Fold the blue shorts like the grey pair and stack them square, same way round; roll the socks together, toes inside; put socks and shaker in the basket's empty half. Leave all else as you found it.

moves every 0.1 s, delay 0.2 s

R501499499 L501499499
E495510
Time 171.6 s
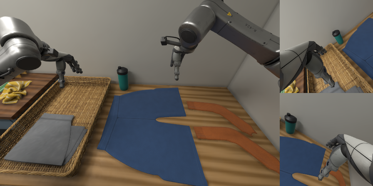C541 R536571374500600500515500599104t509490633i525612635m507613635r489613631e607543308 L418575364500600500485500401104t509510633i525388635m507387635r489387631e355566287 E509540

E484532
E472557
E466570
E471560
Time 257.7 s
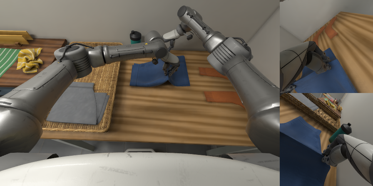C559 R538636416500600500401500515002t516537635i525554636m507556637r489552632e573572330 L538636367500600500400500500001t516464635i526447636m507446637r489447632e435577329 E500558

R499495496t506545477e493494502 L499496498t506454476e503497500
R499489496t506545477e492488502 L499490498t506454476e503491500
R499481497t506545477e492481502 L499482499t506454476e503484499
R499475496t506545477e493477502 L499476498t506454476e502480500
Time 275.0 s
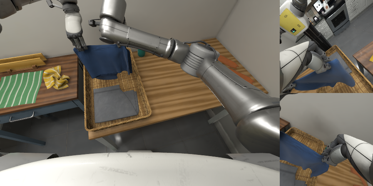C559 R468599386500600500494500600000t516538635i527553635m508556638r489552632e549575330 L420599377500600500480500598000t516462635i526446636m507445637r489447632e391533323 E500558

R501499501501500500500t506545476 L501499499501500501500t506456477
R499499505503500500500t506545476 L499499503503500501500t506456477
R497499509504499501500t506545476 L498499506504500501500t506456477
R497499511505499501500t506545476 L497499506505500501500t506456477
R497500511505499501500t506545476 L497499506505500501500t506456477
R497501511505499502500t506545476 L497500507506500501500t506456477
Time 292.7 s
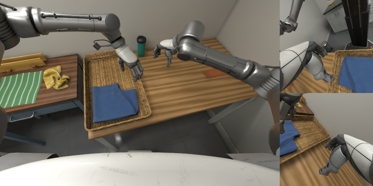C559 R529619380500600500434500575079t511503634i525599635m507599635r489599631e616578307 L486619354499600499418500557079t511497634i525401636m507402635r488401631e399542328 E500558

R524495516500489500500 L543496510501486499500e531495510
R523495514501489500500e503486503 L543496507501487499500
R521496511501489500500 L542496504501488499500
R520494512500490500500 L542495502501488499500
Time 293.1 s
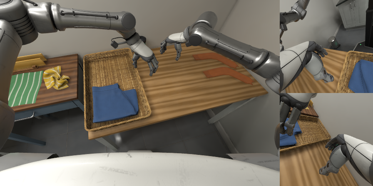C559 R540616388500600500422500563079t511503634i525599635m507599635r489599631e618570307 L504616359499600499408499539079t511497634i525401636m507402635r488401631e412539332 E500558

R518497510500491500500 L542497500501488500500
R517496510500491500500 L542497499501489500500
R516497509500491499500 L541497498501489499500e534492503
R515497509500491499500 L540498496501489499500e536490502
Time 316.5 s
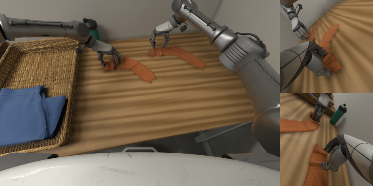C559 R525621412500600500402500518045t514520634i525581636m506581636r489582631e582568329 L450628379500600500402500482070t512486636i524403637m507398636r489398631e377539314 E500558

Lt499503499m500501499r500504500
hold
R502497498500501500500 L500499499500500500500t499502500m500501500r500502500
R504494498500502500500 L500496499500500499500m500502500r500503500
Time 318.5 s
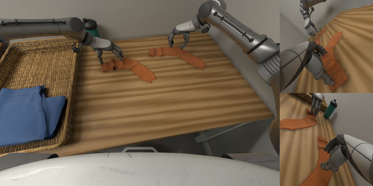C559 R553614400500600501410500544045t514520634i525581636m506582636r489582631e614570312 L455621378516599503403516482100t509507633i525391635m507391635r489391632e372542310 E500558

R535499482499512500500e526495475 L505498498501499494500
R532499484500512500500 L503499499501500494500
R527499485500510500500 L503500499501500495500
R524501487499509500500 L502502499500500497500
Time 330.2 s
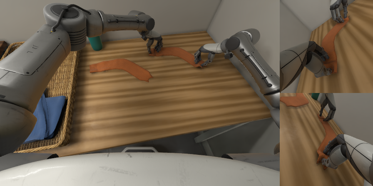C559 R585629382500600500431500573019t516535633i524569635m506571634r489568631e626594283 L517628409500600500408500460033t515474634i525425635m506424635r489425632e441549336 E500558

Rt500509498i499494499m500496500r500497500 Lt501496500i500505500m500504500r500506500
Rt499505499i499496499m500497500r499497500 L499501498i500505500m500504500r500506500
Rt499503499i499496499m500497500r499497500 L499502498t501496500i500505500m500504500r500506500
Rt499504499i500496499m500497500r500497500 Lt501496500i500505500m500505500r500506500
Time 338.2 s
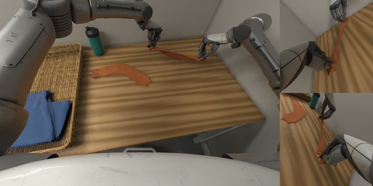C559 R583615381500600500431500573000t518546632i525561635m506560635r489556631e627588284 L514614407500600500408500460000t517459636i524445636m507446636r489448631e433538335 E500558

Rt500510496 Lt503478492 B475543516
R496495497t500510496 Lt503478492 B473545517
Rt500510496 Lt503478492 B476542516
Rt500510496 Lt503478492 B481532512
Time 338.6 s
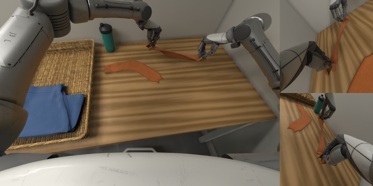C559 R583613380501600500431500572000t518546632i525561635m506560635r489556631e629588285 L514613407501600500408501460000t517459636i524445636m507446636r489448631e434538336 E500558

Rt500510496 Lt503478492 B489518507
Rt500510496 Lt503478492
Rt500510496 Lt503478492
Rt500510496 Lt503478492
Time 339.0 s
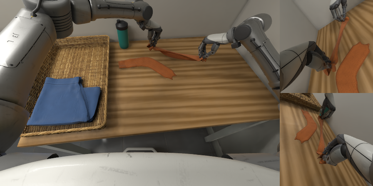C559 R584614381501600500431500573000t518546632i525561635m507560635r489556631e629589286 L515614408501600500408501460000t517459636i524445636m507446636r489448631e436539337 E500558

Rt500510496 Lt503478492
Rt500510496 Lt503478492
Rt500510496 Lt503478492
Rt500510496 Lt503478492
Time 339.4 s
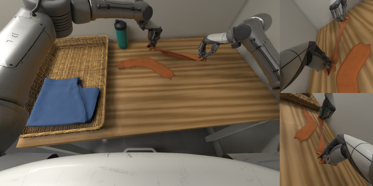C559 R583614381500600500431500572000t518546632i525561635m506560635r489556631e628588285 L514614407500600500408500460000t517459636i524445636m507446636r489448631e434538336 E500558

Rt500510496 Lt503478492
Rt500510496 Lt503478492
Rt500510496 Lt503478492
R497498499t500510496 L497498498t503478492
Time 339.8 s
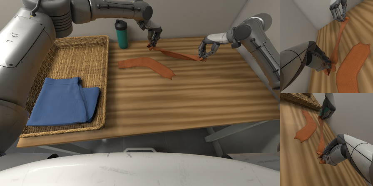C559 R583614381500600500431500573000t518546632i525561635m506560635r489556631e628588285 L515614407500600500408500460000t517459636i524445636m507446636r489448631e434538336 E500558

R491496502t500510496 L491496499t503478492
R484493505500499500500t500510496 L485493500500499500500t503478492
R478491508t500510496 L478492500t503478492
R474491510500499500500t500510496 L475492500500499500500t503478492
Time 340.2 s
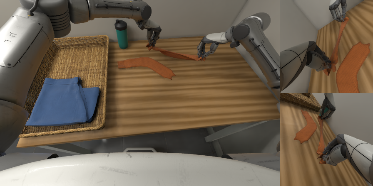C559 R580613382500600500431500572000t518546632i525561635m506560635r489556631e626588287 L511613407500600500409500459000t517459636i524445636m507446636r489448631e431537336 E500558

R471493511501498500500t500510496 L471493501500498500500t503478492
R469495512t500510496 L469495501t503478492e481497497
R467497512500498500500t500510496 L468497500500498500500t503478492
R466498512t500510496 L468498501500498500500t503478492
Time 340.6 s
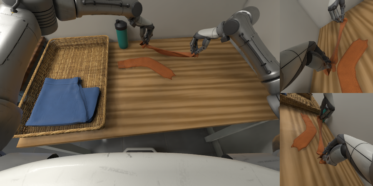C559 R568611387500600500429500571000t518546632i525561635m506560635r489556631e621588295 L500611408500600500410500457000t517459636i524445636m507446636r489448631e422535334 E500558

R465500512501498500500t500510496 L468501501500498500500t503478492
R466501512501498500500t500510496 L468502501500498500500t503478492
R469502511t500510496 L470502500t503478492e484504496
R472503509500499500500t500510496 L472503501500499500500t503478492e488503497
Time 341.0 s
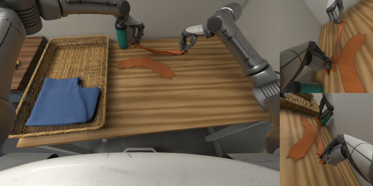C559 R554611392500600500427500569000t518546632i525561635m506560635r489556631e612589303 L487611409500600500411501455000t517459636i524445636m507446636r489448631e412534332 E500558

R476504507t500510496 L477504500500498500500t503478492e491505499
R480504506501499500500t500510496 L481504500t503478492
R488503503501499500500t500510496 L489503499t503478492
Rt500510496 Lt503478492
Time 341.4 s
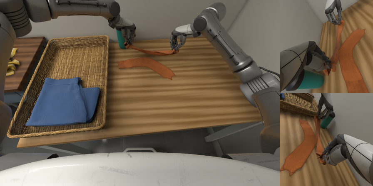C559 R544613396500600500426500568000t518546632i525561635m506560635r489556631e605590308 L477613410501600500412501453000t517459636i524445636m507446636r489448631e407535330 E500558

Rt500510496 Lt503478492
Rt500510496 Lt503478492
Rt500510496 Lt503478492
Rt500510496 Lt503478492
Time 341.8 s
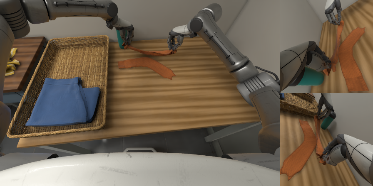C559 R543614396500600500426500567000t518546632i525561635m506560635r489556631e604590309 L476614410500600500412500453000t517459636i524445636m507446636r489448631e406536330 E500558

Rt500510496 Lt503478492
Rt500510496 Lt503478492
Rt500510496 Lt503478492
Rt500510496 Lt503478492
Rt500510496 Lt503478492
Rt500510496 Lt503478492
Rt500510496 Lt503478492
Rt500510496 Lt503478492
Rt500510496 Lt503478492
Rt500510496 Lt503478492
Rt500510496 Lt503478492
Rt500510496 Lt503478492
Rt500510496 Lt503478492
Rt500510496 Lt503478492
Rt500510496 Lt503478492
Rt500510496 Lt503478492
Rt500510496 Lt503478492
R500502499t500510496 L500501499t503478492
R500505500t500510496 L500504499t503478492
R500508500t500510496 L500507499t503478492
R500509499t500510496 L499508499500500501500t503478492
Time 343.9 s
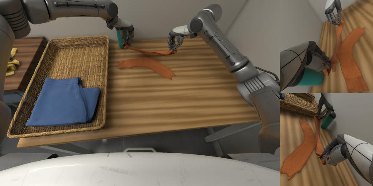C559 R543615397500600500426500567000t518546632i525561635m506560635r489556631e604591309 L477615410500600500412500453000t517459636i524445636m507446636r489448631e406536330 E500558

R499508497t500510496 L499507499t503478492
R499507495t500510496 L499506497t503478492
R497506491t500510496 L499506493t503478492
R496505487t500510496 L497506490t503478492
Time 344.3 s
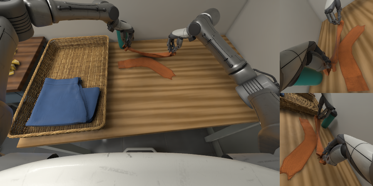C559 R543619396500600500426500567000t518546632i525561635m506560635r489556631e604593307 L476618410500600500412499453000t517459636i524445636m507446636r489448631e407538331 E500558

R495504485t500510496 L496506488t503478492
R495505484t500510496 L495507487t503478492
R495506485t500510496 L497507487t503478492
R496508486t500510496 L497508488t503478492
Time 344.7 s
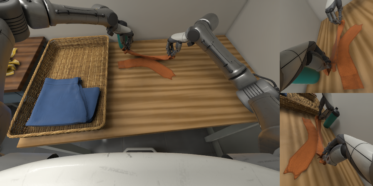C559 R542621391500600500426500567000t518546632i525561635m506560635r489556631e606596304 L475621406499600500412500453000t517459636i524445636m507446636r489448631e403538329 E500558

R496508487t500510496 L497509489t503478492e499501500
R496509487t500510496 L497509490t503478492
R496509487t500510496 L497508490t503478492
R496509488t500510496 L497509490t503478492
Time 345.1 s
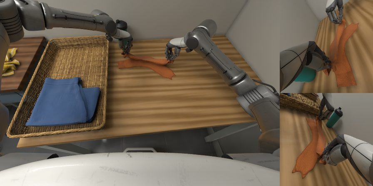C559 R540625385500600500426500567000t518546632i525561635m506560635r489556631e607599300 L474625401500600500412500453000t517459636i524445636m507446636r489448631e401537329 E500558

R496509488t500510496 L497509491t503478492
R497509489t500510496 L498509492t503478492
R497509490t500510496 L498509492t503478492
R497508491t500510496 L498509493t503478492
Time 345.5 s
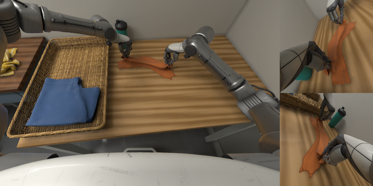C559 R539629381500600500426500567000t518546632i525561635m506560635r489556631e607603296 L473629398500600500412500453000t517459636i524445636m507446636r489448631e400538328 E500558

R497508492t500510496 L498508494t503478492
R498508493t500510496 L498507494t503478492
R498507493t500510496 L499506495t503478492
R498506494t500510496 L499505495t503478492
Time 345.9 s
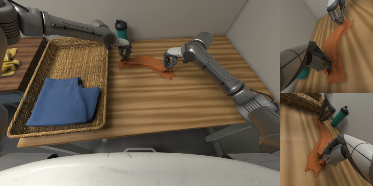C559 R538633378500600500426500567000t518546632i525561635m506560635r489556631e608605294 L472633396499600500412500453000t517459636i524445636m507446636r489448631e399539328 E500558

R499504496t500510496 L500503496t503478492
Rt500510496 Lt503478492
Rt500510496 Lt503478492
Rt500510496 Lt503478492
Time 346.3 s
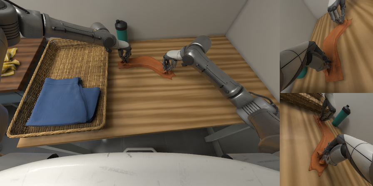C559 R537635376500600500426500567000t518546632i525561635m506560635r489556631e608606292 L472635395500600500412500453000t517459636i524445636m507446636r489448631e399540328 E500558

Rt500510496 Lt503478492
Rt500510496 Lt503478492
Rt500510496 Lt503478492
Rt500510496 Lt503478492
Rt500510496 L500499499t503478492
Rt500510496 Lt503478492
Rt500510496 Lt503478492
Rt500510496 Lt503478492
R499500498t500510496 L500500498t503478492
R499503497t500510496 L500502497t503478492
R498505495t500510496 L499505495t503478492e502504501
R498506495t500510496 L499506495t503478492e502505501
R498505495t500510496 L499505495t503478492e503504502
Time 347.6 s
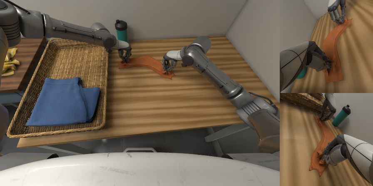C559 R537636376500600500426500567000t518546632i525561635m506560635r489556631e608607292 L472636395500600500412500453000t517459636i524445636m507446636r489448631e399540328 E500558

Rt500510496 Lt503478492
Rt500510496 L500500498500500499500t503478492
Rt500510496 Lt503478492
Rt500510496 Lt503478492
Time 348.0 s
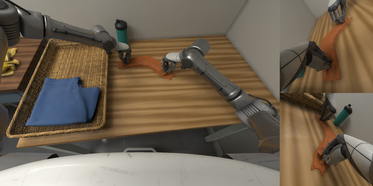C559 R537638374500600500426500567000t518546632i525561635m506560635r489556631e607608291 L472638394500600500412500453000t517459636i524445636m507446636r489448631e399540328 E500558

Rt500510496 Lt503478492
Rt500510496 Lt503478492
R501499499t500510496 Lt503478492
Rt500510496 Lt503478492
R500500499t500510496 Lt503478492
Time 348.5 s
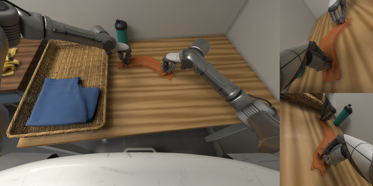C559 R537638374500600500426500567000t518546632i525561635m506560635r489556631e607608291 L472638394500600500412500453000t517459636i524445636m507446636r489448631e399540328 E500558

Rt500510496 Lt503478492
Rt500510496 Lt503478492
Rt500510496 Lt503478492i498513495
R500499499t500505498i499496498m500500499r500504501 L499499498t502484494i499507497m499502498r500496501
R501499498t498491501i500506500m500509501r500513501 L498499498t499501497i501490501m500489499r499484501
Rt496480502i500515501m500516501r500518500 L498499498t498515498i500480500m500476501r500480500
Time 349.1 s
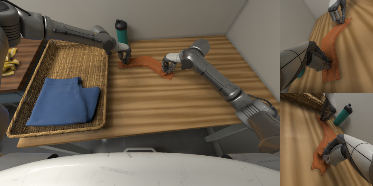C559 R537638374500600500426500567000t518546632i525561635m506560634r489556631e607608291 L472638394500600500412500453000t517459636i525445636m507446636r489448631e399540328 E500558

R501499498t496477502i500517501m500517501r500513499 L498499498t497517499i501477501m500480500r500478500
R501499498499501500500t497485501i500512500m500510500r500510499 L498499498t497516500i500481498m499486499r500488499
R502499498i500504500m500504500r500506500 L498499497t499507500i500491498m499496499r500493500
R501498498500500500500 L498499497i499498499m500498500
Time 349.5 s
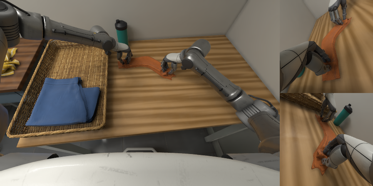C559 R537638374500600500426500567033t515527634i524576636m507576635r489573631e608608290 L471638394500600500412500453030t515472634i525427637m507425636r489426632e398540327 E500558

R501499497 L498499498
R501499497 L498499498
R501499498 L498499497
R501499498 L498499497
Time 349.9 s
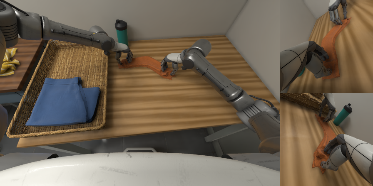C559 R538638373500600500426500568038t514524634i524577636m507578635r489578631e609608290 L470638393500600500412500453038t514477634i525422635m507422635r489422632e397540327 E500558

R501499498 L498499498501499501500
R501498498 L498499498
R502498498 L498499497
R501499498
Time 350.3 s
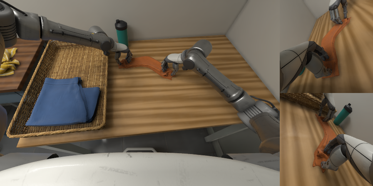C559 R539638373500600500426500568038t514524634i524577636m507578635r489578631e609608289 L469638393500600500412500452038t514477634i525422635m507422635r489422632e397539327 E500558

hold
hold
hold
R500498499t500498500i500503500m500503500r500503500 L500490498
R500496499t499494500i500506500m500506500r500506500 L500481498500499500500
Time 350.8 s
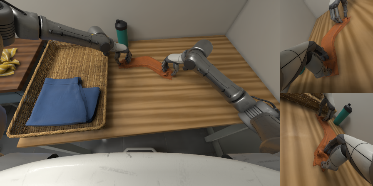C559 R539638373500600500426500568038t514524634i524577636m507578635r489578631e609608289 L469638393500600500412500452038t514477634i525422635m507422635r489422632e397539327 E500558

R500495499t499494500i500507500m500507500r500507500 L502476496
R500495499t499495500 L503477494499498499500e501483499
R500495499m500502500 L504479493500497499500e502481499
R500495499 L505483492500497499500e501484498
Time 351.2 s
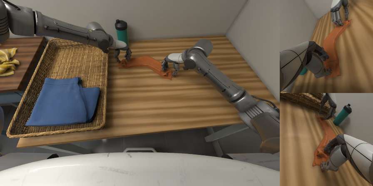C559 R539637373500600500426500568049t513518634i525584636m507584635r488584631e610607289 L469631392500600500413500451038t514477634i525422635m507422635r489422632e396532326 E500558

R499495499 L508488488501496498500e499490498
R499495500 L512492483502495497500e489504495
R499495500 L517494477503494496500e476527491
R498496499 L519496473503493495500e472542489
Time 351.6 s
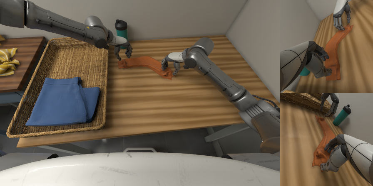C559 R539635373500600500426500568052t513517634i525585636m507585635r488585631e610607290 L472624389502600501416502446038t514477634i525423635m507422635r489422632e393528324 E500558

R498496499e498500502 L521496471504493494500e478545490
R498497500500499500500e497501503 L524496469504493494500e485544491
R498498500 L524497468503493495500e490542492
R497498501 L522499469503493495500e495541493
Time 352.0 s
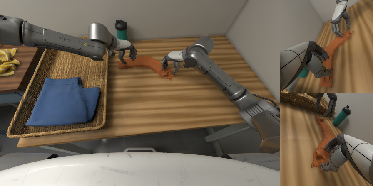C559 R539634373500600500426500568052t513517634i525585636m507585635r488585631e610607291 L481622378508599507422511439038t514477634i525423635m507422635r489422632e384545320 E500558

R496498502500499500500 L519501470504493495500e498541493
R496498502 L517502471505493495500e500542492
R496498501 L516503471505493495500e502540492
R496499501 L515504472505493495500e505539492
